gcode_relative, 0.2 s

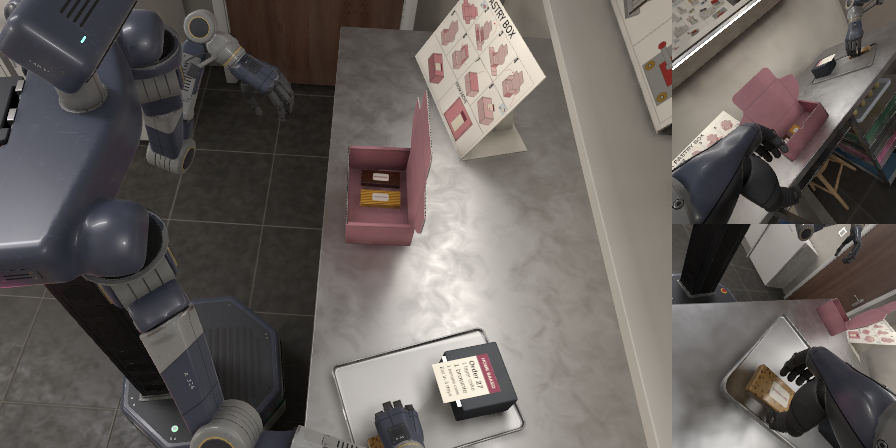R 478 -416 24, 21 5 -98, -21 98 0, 52, tips 15 13 124, 21 81 125, 4 81 125, -13 81 121, -28 83 109. L 293 298 193, 21 -14 -97, -82 51 -25, 50, tips 15 -15 124, 21 -79 126, 4 -80 125, -12 -80 121, -28 -82 109. Base. Camera 315 -644 1130, 8 55 -83, 99 -12 2

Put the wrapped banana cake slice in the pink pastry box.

T1 G91 G1 X0.0 Y0.0 Z-2.5 A0.0 B0.0 C0.0 S42.8
T1 M100 (thumb) -0.3 8.0 0.0
T1 M100 (index) 0.0 -8.2 0.0
T1 M100 (middle) 0.0 -8.1 0.0
T1 M100 (ring) 0.0 -8.2 0.0
T1 M100 (little) 0.0 -7.1 0.0
T2 G91 G1 X0.0 Y0.0 Z0.0 A0.0 B0.0 C0.0 S49.4
